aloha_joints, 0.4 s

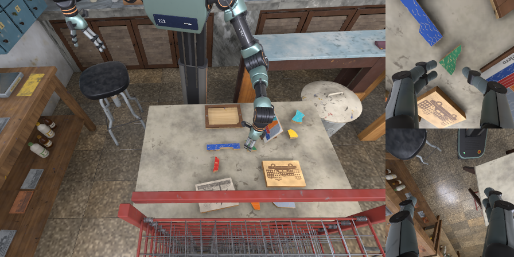R joints 2 124 127 -60 72 122, 368 -364 425, 0 0 -100, 0 100 0, 126, tips 0 -75 146, 12 74 147, -12 74 147. L joints 15 36 72 34 -90 -33, 477 497 60, 0 0 -100, -92 39 0, 48, tips 0 33 145, 12 -32 146, -12 -32 146. Torso joints 933. Base. Camera 1044 387 968, -53 -20 -83, -29 96 -5
[0.261, 0.620, 1.263, 0.595, -1.574, -0.576, 0.38, 0.000, 0.033, 0.145, 0.012, -0.032, 0.146, -0.012, -0.032, 0.146, 0.041, 2.169, 2.222, -1.050, 1.256, 2.125, 1.00, 0.000, -0.075, 0.146, 0.012, 0.074, 0.147, -0.012, 0.074, 0.147, 0.933, 0.000, 0.000, 0.000]

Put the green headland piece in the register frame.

[0.274, 0.596, 1.205, 0.570, -1.535, -0.592, 0.34, 0.000, 0.030, 0.145, 0.012, -0.030, 0.146, -0.012, -0.030, 0.146, 0.041, 2.169, 2.222, -1.050, 1.256, 2.125, 1.00, 0.000, -0.075, 0.146, 0.012, 0.074, 0.147, -0.012, 0.074, 0.147, 0.933, 0.000, 0.000, 0.000]
